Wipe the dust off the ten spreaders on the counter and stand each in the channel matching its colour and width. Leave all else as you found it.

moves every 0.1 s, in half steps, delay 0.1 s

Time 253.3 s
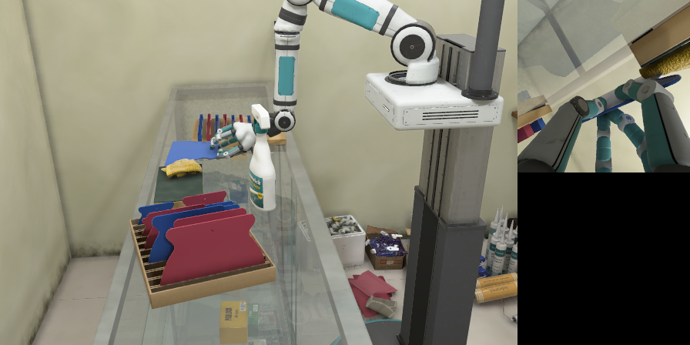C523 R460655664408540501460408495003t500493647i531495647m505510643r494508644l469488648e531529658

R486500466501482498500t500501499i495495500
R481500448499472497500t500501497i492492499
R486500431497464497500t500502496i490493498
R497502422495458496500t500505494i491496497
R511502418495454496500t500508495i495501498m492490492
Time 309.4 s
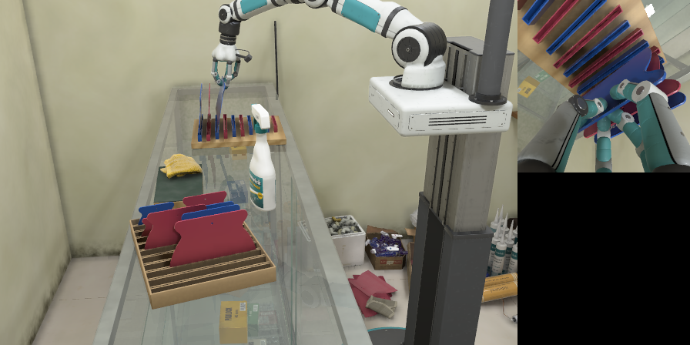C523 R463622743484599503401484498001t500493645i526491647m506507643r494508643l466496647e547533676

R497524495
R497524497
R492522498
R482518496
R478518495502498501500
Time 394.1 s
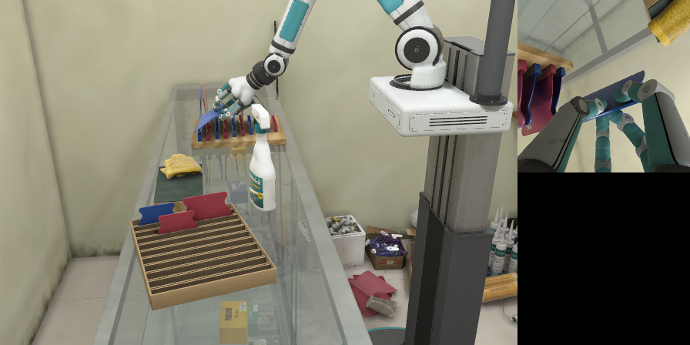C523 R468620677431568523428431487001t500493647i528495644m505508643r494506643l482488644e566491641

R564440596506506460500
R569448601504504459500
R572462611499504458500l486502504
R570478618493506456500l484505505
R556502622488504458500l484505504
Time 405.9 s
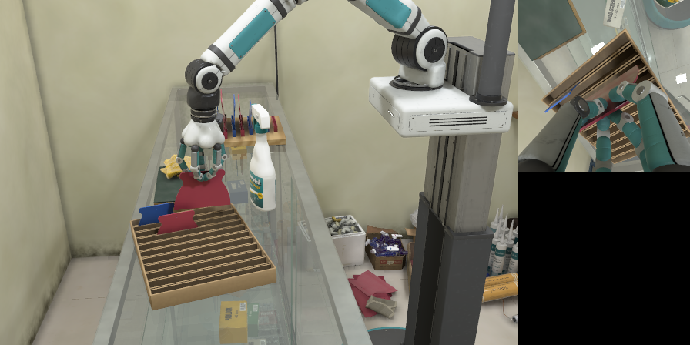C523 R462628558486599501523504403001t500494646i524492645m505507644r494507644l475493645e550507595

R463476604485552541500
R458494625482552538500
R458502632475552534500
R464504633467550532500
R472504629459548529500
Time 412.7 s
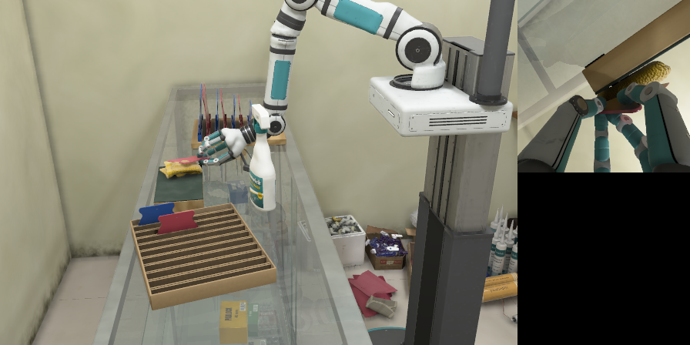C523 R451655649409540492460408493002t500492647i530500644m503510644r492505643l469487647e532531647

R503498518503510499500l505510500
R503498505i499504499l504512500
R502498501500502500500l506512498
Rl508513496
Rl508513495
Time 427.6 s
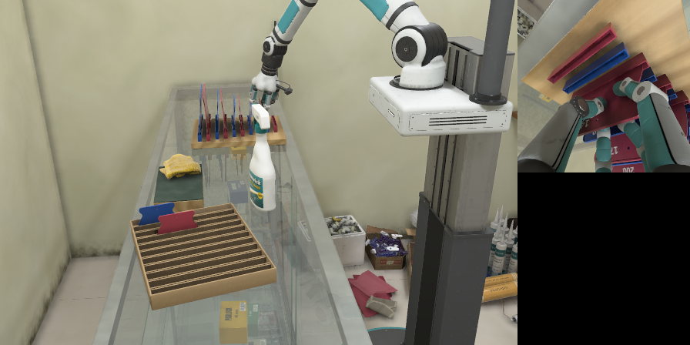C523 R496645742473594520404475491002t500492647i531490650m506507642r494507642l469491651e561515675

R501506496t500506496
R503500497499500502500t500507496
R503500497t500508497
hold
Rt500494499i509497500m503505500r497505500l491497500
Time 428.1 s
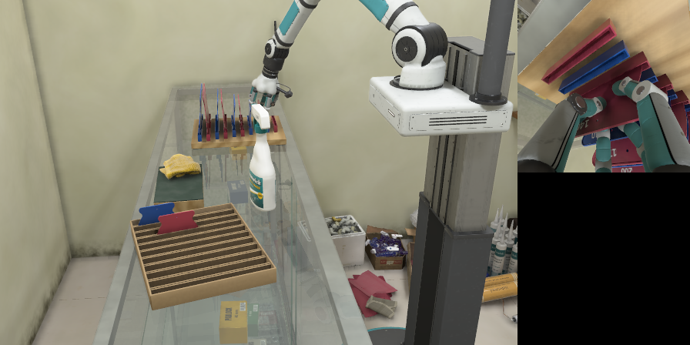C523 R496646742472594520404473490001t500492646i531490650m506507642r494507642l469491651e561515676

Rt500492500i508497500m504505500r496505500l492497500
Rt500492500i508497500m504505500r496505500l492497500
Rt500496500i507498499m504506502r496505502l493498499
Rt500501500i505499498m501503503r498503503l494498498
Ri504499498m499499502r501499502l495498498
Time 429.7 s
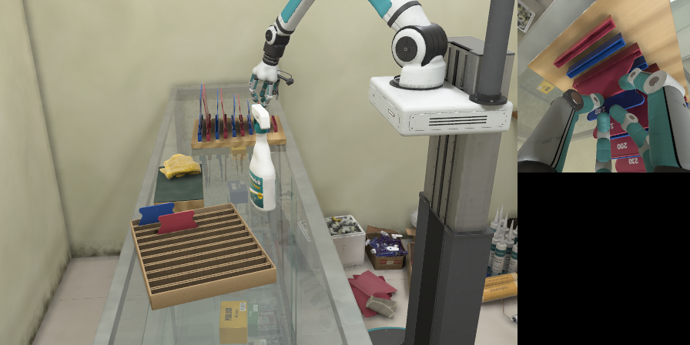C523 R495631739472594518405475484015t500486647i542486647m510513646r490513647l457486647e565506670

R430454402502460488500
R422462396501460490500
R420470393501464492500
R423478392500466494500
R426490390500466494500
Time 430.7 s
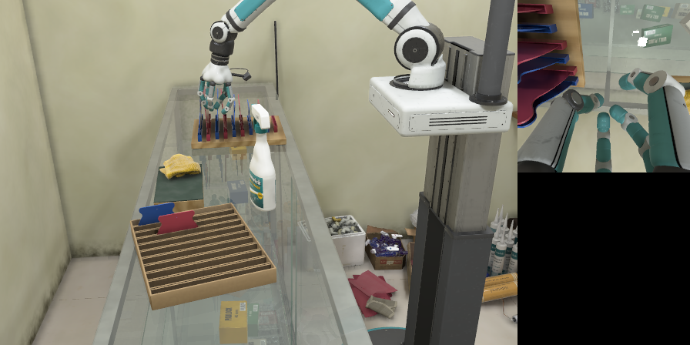C523 R453628684481598504432490428015t500486647i542486647m510513646r490513647l457486647e545511648

R420542414499470497500
R425540424501472498500
R443530442501478498500
R462520461500486500500
R483508482
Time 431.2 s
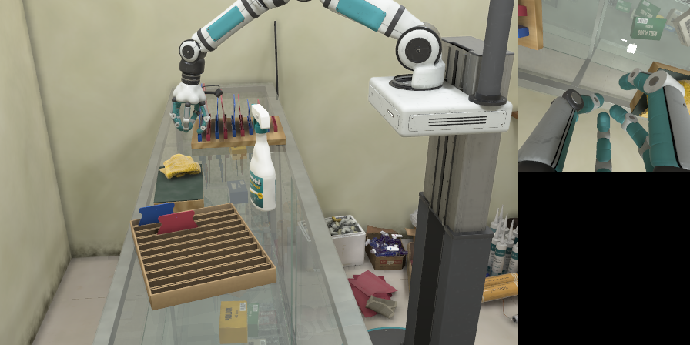C523 R436637666484599500449492414015t500486647i542486647m510513646r490513647l457486647e533526642

R497500495499498502500
R504498501
R504498501
hold
hold
R502498501
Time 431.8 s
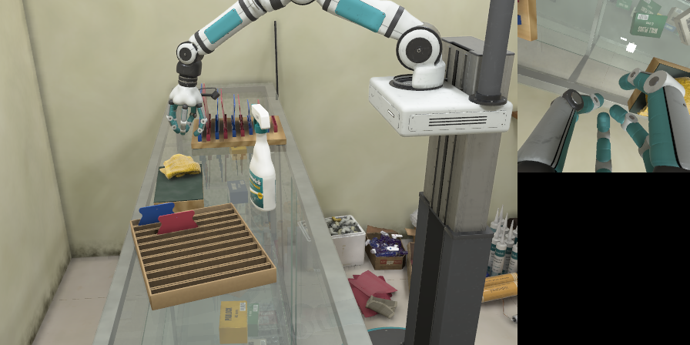C523 R435638665483599500450491414015t500486647i542486647m510513646r490513647l457486647e533527642

R501498503
hold
R504498501
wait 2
B500504500
B500516500
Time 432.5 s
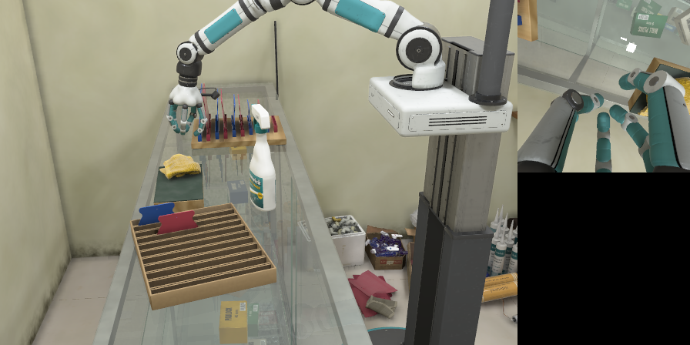C523 R435638665483599500450491414015t500486647i542486647m510513646r490513647l457486647e533527642

B500529500
B500534500
B500527500
hold
hold
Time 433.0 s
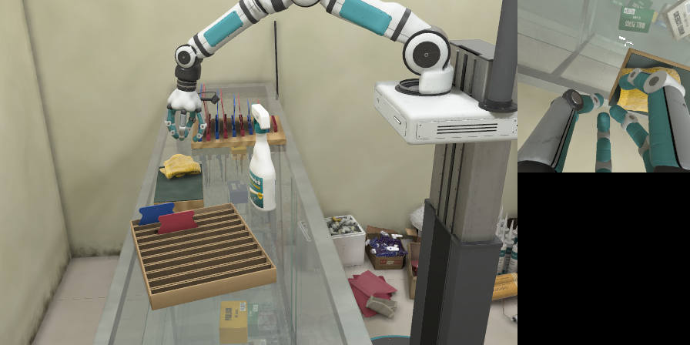C523 R436637650483598501450492414015t500486647i542486647m510513646r490513647l457486647e534527629

hold
hold
hold
hold
hold
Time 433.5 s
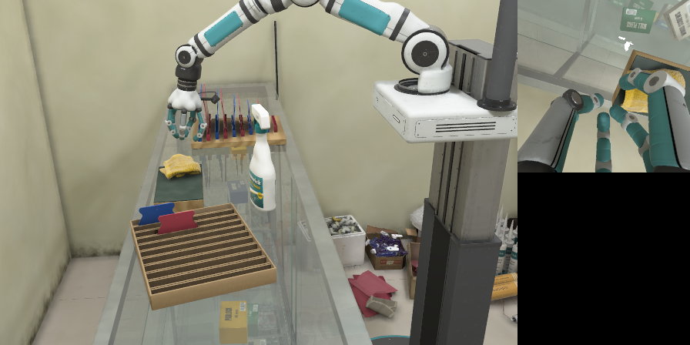C523 R436638653483599500450491414015t500486647i542486647m510513646r490513647l457486647e534527630

hold
hold
R499498470501492498500
R495498436502484494500
R493496397503476490500
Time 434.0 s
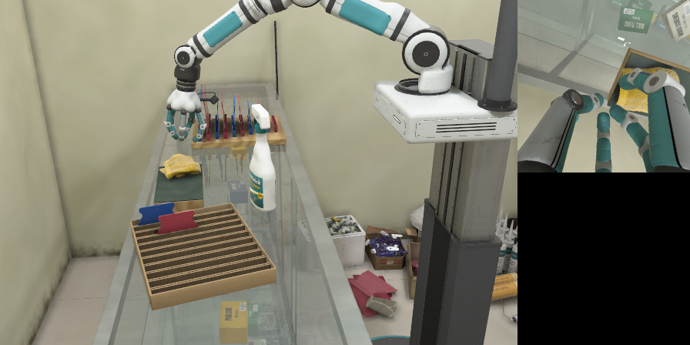C523 R435638646485599499455492411015t500486647i542486647m510513646r490513647l457486647e533527627

R492496374504470489500
R491496361504466489500
R494496360505466491500
R496498358505464491500
R497496356505464491500
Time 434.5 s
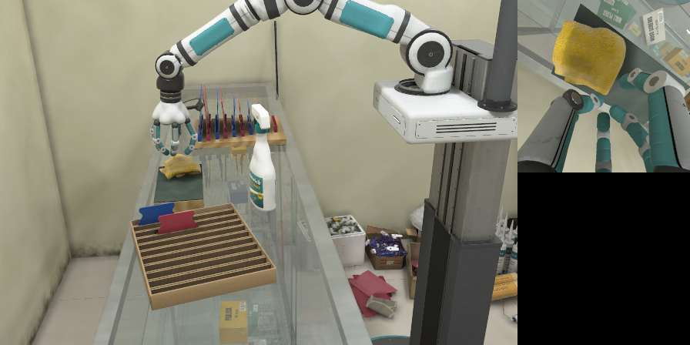C523 R433637611494600501483500401015t500486647i542486647m510513646r490513647l457486647e529530610

R497496356504464493500
R500498360504466495500
R502498360504466495500
R504498361503464497500
R507502366504464499500
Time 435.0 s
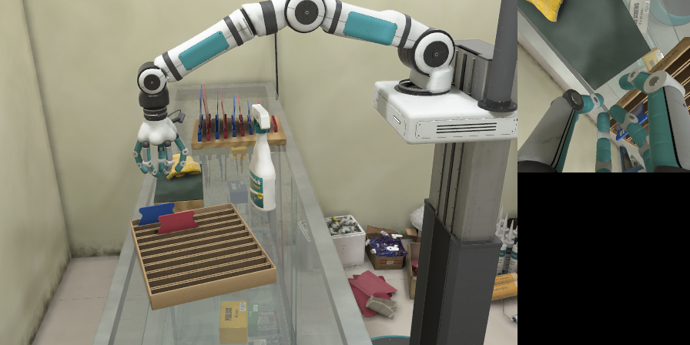C523 R433637572499600505516505401015t500486647i542486647m510513646r490513647l457486647e527540591

R508508381504466499500
R507520418504474501500
R504530459501486503500
R503522490
hold
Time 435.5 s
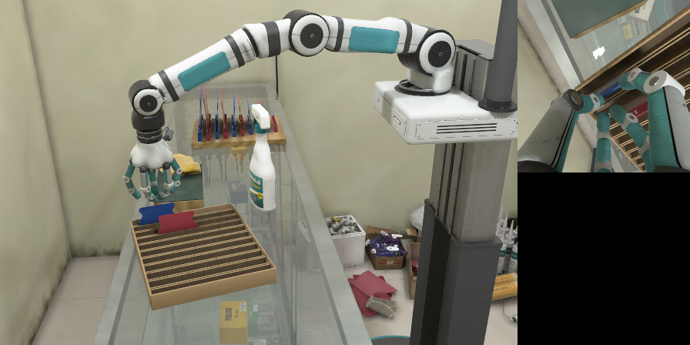C523 R433643553497600508534508406015t500486647i542486647m510513646r490513647l457486647e528550581

hold
hold
hold
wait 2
R505498506
hold
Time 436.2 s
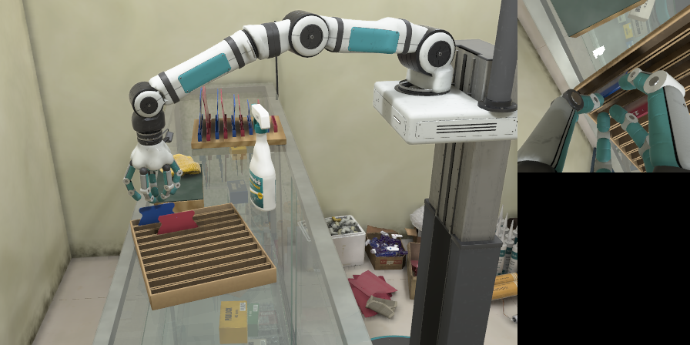C523 R434643553497600507534508406015t500486647i542486647m510513646r490513647l457486647e528549581

hold
hold
R502512501
R500526500500498500500
R501534503
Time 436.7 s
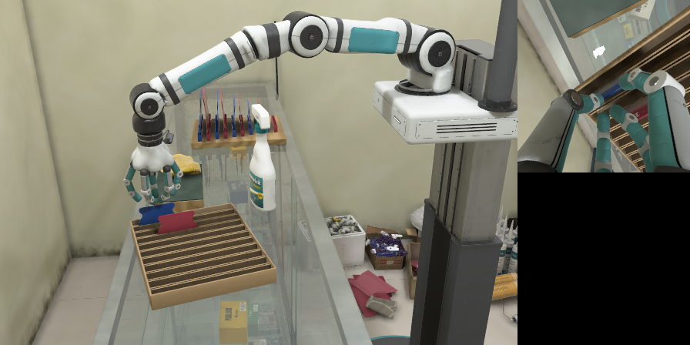C523 R433646553497600507534508406015t500486647i542486647m510513646r490513647l457486647e527552581

R503530503
R505528506
R503522503
R503512503
R503504503498500499500
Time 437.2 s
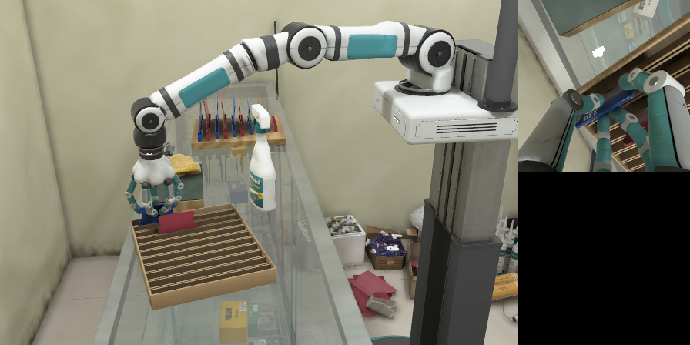C523 R433653553497600507535508407015t500486647i542486647m510513646r490513647l457486647e527557581

hold
R503496503500500500500
Rt500508499i492503501m496495500r504495500l509503500
Ri493502501m492490493r508490493l507502501
Rt500506499i493503501m492490493r508490493l508502501
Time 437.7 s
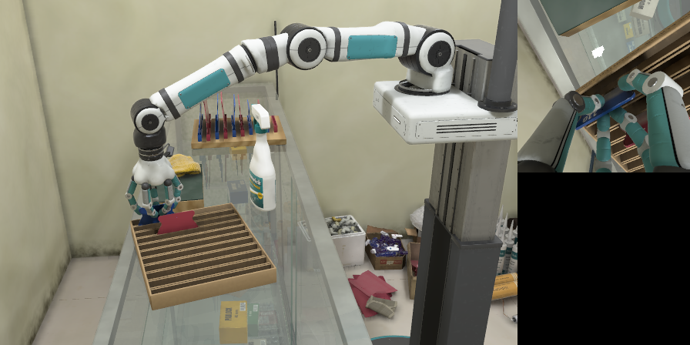C523 R433653553498600507535507407005t500492646i538488648m507509645r493509646l463488647e527557581

Ri491503499m492490492r508490492l509503499
R503498503t500505498i491503499m492491492r508491492l509503499
Rt500508496m492491492r508491492
Rt500511494i493503499r509491492l508503498
Rt500512492i492504498m492491492l509505497
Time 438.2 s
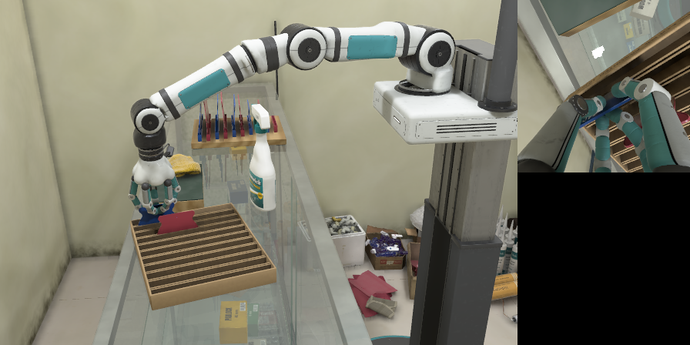C523 R433653554498600507535507407000t500491647i528490647m506505643r494505643l472490647e527557581

Rt500513492i492505498m491492492l508506497
Rt500514491i494505497r509492492l506506497
Rt500514490i498505497l502506497
Rt500515490i502504498l498505498
hold
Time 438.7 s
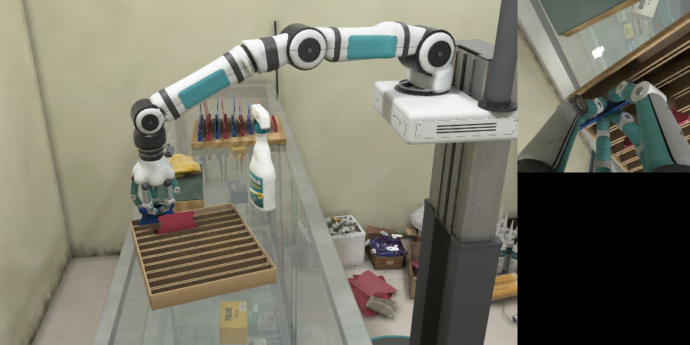C523 R433653553498600507535507407000t500493646i524492645m506507643r494507643l476492645e527557581

R503492503
R503472503
R503448503
R503430505499502502500
R503430511501508504500
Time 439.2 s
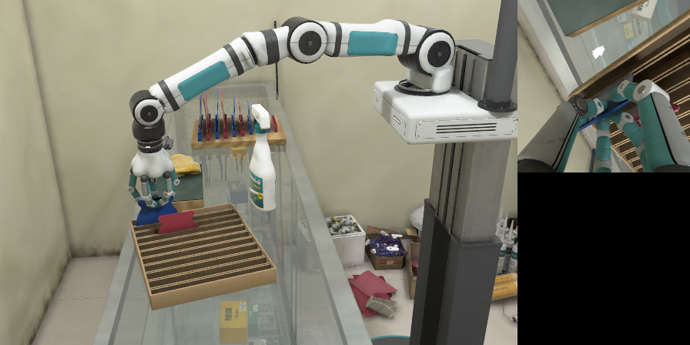C523 R433644554497600507534507406000t500493645i524492645m506507643r494507643l475492645e527550581

R496446532504520514500
R494466553505532525500
R498480573502538532500
R503484585501540538500
R505484596497540541500
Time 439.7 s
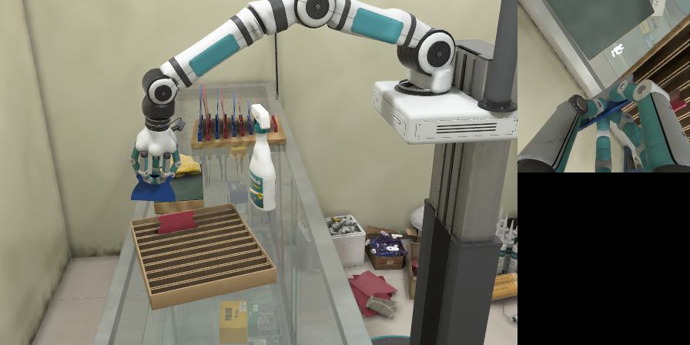C523 R431635568477597513504514401000t500493645i525492645m506507643r494507643l475492645e533528586

R509484605492538544500
R509488616480536542500
R510494621468536542500
R510496621459536537500
R512496615454534534500
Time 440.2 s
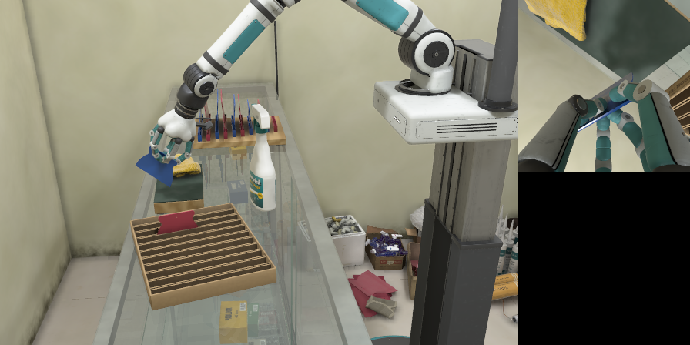C523 R432633598447584506469488406000t500493645i525492645m506507643r494507643l475492645e541511602

R514494609451534531500
R522494601449534528500
R532498590445532527500
R542506580442528524500
R550520573440522523500
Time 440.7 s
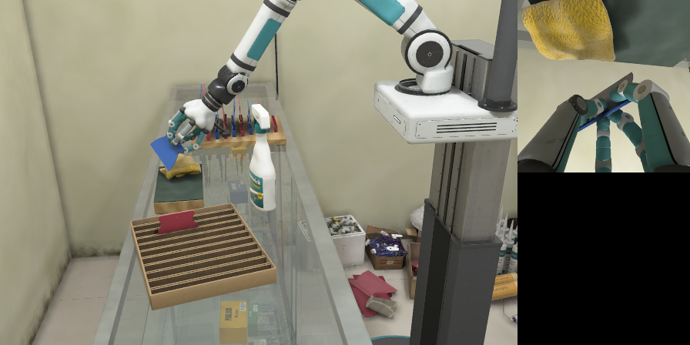C523 R438632623426567488454438436000t500493645i525492645m506507643r494507643l475492645e544508620

R554530567438516524500
R556534562438510522500
R554530555443504520500
R544522541457500518500
R531516529471500512500
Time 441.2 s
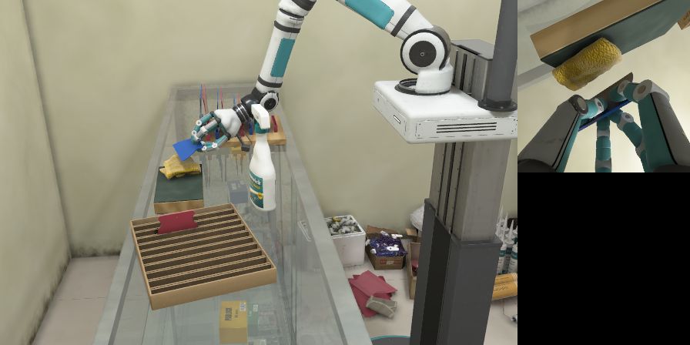C523 R451639637415541467464409480000t500493645i525492645m506507643r494507643l475492645e541520641

R517508514486500506500
hold
hold
hold
hold
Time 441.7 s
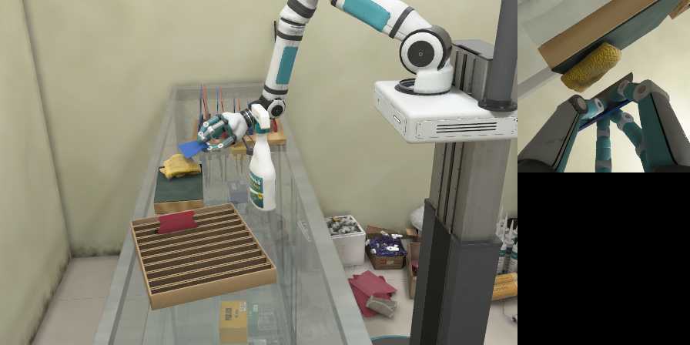C523 R453641639414536465467407486000t500493645i525492645m506507643r494507643l475492645e541523644

R501498498
hold
R501498498
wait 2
R503498499
R503508499
R501524496497498501500
R501542496
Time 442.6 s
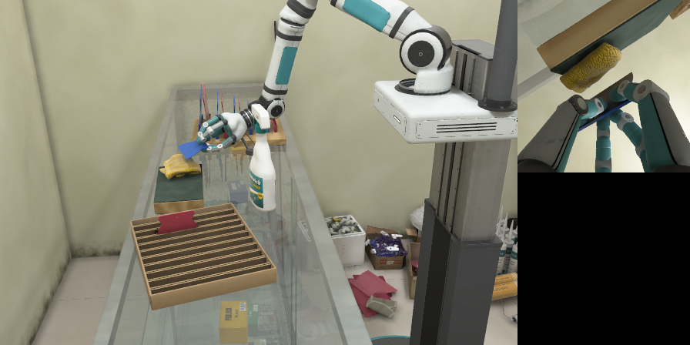C523 R453642638414536464467407486000t500493645i525492645m506507643r494507643l475492645e540526644

R503552499
R504550499
R506540495500498500500
R514526481498490499500t500501500i503499503l497498503
R527514460497476497500i504499503
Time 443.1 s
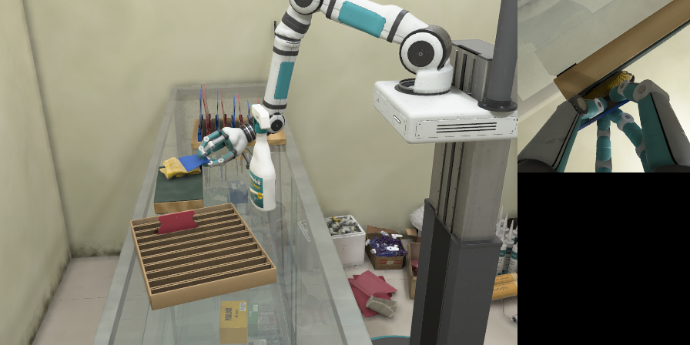C523 R453654637414535462468406487002t500493645i525492645m506508643r494508644l475492645e536536647

R533504454497470497500t500502500i505500503l497498503
R532500464499474497500t500505498i505503502l497501502
Rt500508496i502507500l499503500
R499498504500504500500t500510494i499510497l501506498
R479498527502518501500
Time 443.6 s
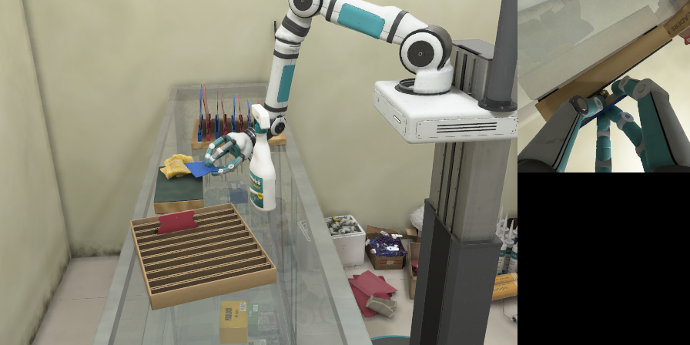C523 R459655629423535447470406483001t500491647i530489649m506506643r495507643l471490648e536536648

R466500548504532501500
R465500564506540500500
R475502572506542500500
R487500567504538499500t500502499i496499499l502499499
R496502551504528499500t500502498i494497499l504500499
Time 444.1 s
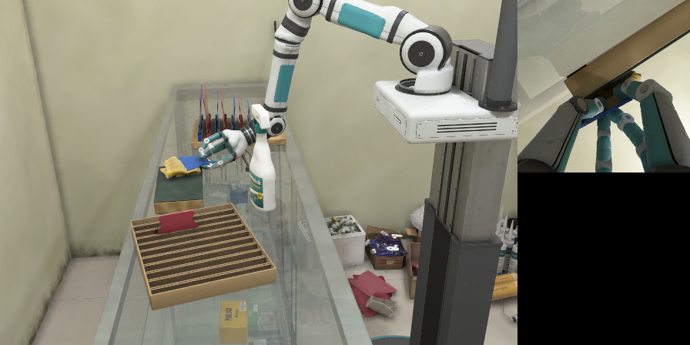C523 R452655644410535473467406489002t500493646i530493647m505508643r494508644l471491647e536536647

Rt500504497i492496499l505501498
R502498494500498500500t500507496i493499499l505504498
R505498464498484499500t500509495i495501500l505508498
R510498440497470497500t500511494i500505500l504510498
R520500429495462496500
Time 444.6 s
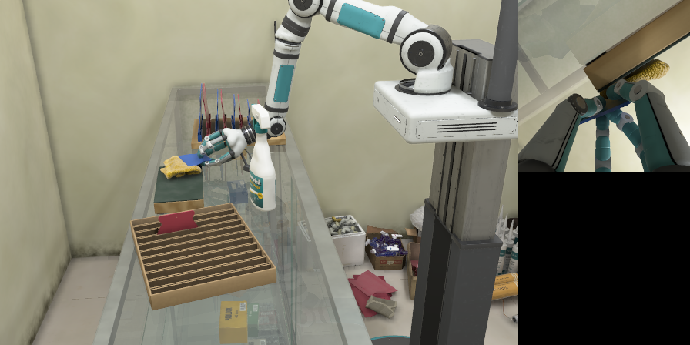C523 R452655644410535474467406489001t500491646i522489646m505507643r494506643l474489646e536536647

R534500427495458496500
R538502439497462497500t500502500i505501500l497499501
R534500458497470497500t500502500i508502500l494496502
Rt500504498i508504499l492495502
R498498506500502500500t500507496i507506499l493497501
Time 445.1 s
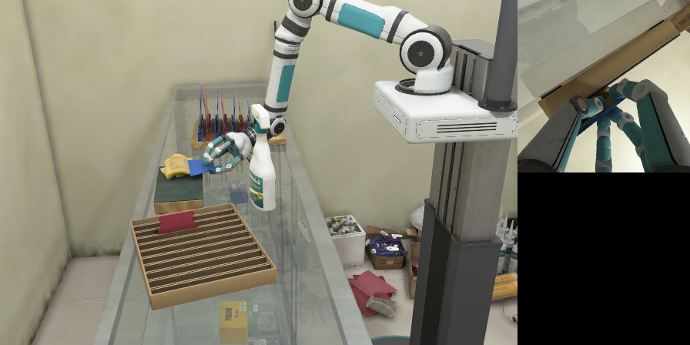C523 R459655629423535447469406483001t500491648i529489647m506506643r494506643l472490647e536536648

R478500529502518501500t500509494i504508499l496500500
R466500548504532501500t500510493i500510499l502502499
R466500563506540502500
R475500572506542502500t500505498i494500501l509505498
R487500567506538500500t500506497i493497501l508507498
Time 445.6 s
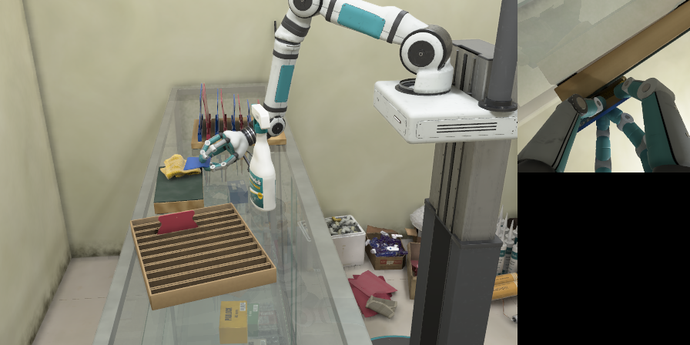C523 R452655640412535467468406488002t500492646i531493646m505508643r494506643l469488647e536536647

R496500551504528499500t500508497i492495501l508509498
R501498530504518499500t500511495i492499499l507510497
Rt500512494i495502498l506510497
Rt500513492i499506497
R502500501500500500500
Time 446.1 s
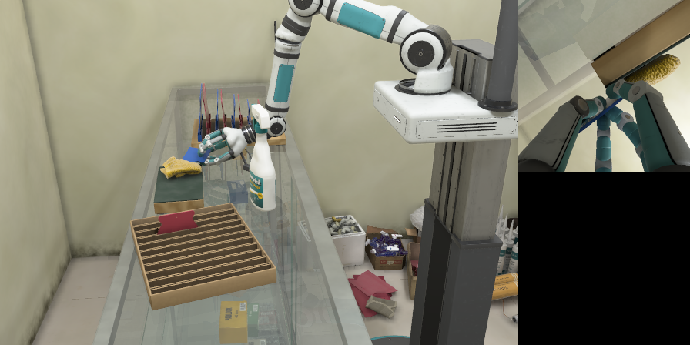C523 R451655650408535484466406491001t500492647i522488646m506507643r495507643l474493647e536535647

hold
Rt500501498i510502502l497496500
R503486499t500502497i513503503l496494500
R501462498t500503496i515504504l495493500
R506438506504504495500t500506495i511505502l495498500
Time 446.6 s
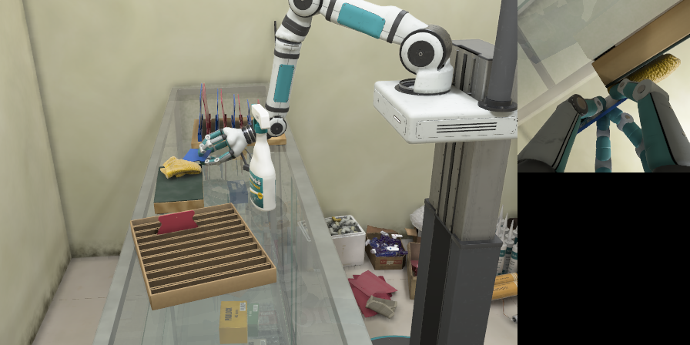C523 R451653650408535484466406491001t500490647i531491647m505506642r494505643l473488646e537533646

R519426521510510488500t500509496i503504501l497503500
R535426542519520479500t500512496i493502498l500509500
R554438563527528469500
R568448576529532463500
R575450582525530460500t500503497l507502499
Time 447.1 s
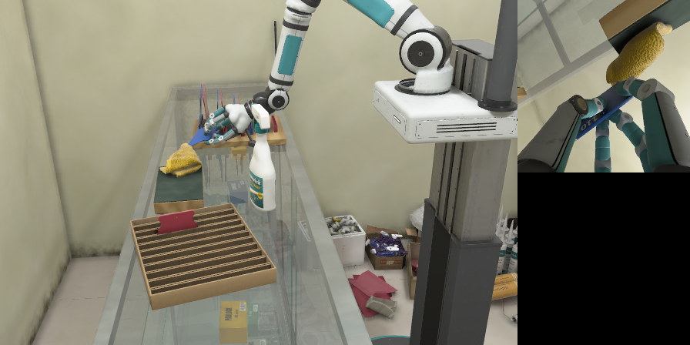C523 R460637662415552505448416484000t500492647i533492648m505506643r494506643l469491647e551508640

R573450586521526460500t500504496l509501499
R573450588516522461500t500506495l510501498
R573450588513516460500t500508494l509502497
R573452588509510459500t500509495l505504497
R572458590507508458500t500511495l500506498
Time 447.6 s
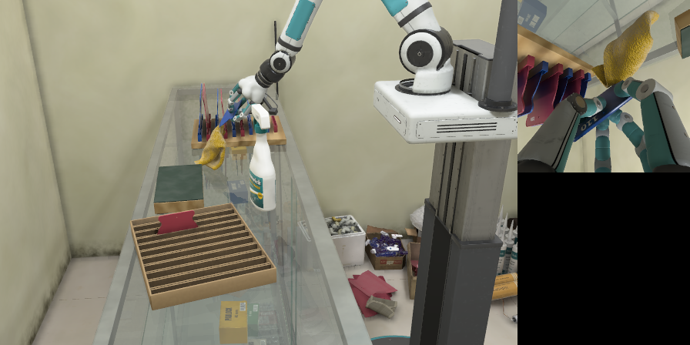C523 R480625685441575529419443485000t500491646i532492648m505506642r494505643l478490646e568493636

R570464591502506461500
R571470594499504462500
R572478603493504462500
R570490610489504463500
R561506614483502467500
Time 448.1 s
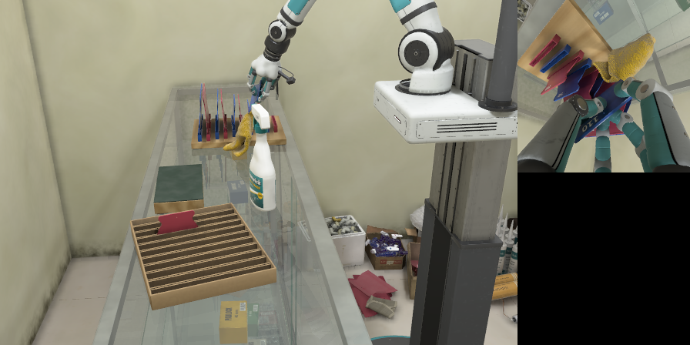C523 R499618709472591530404474489000t500492646i532492648m505506643r494506643l477491645e573493643

R545524615479500474500
R525540613475500486500
R511550606475498494500
R500552592479498500500
R496544572484498503500
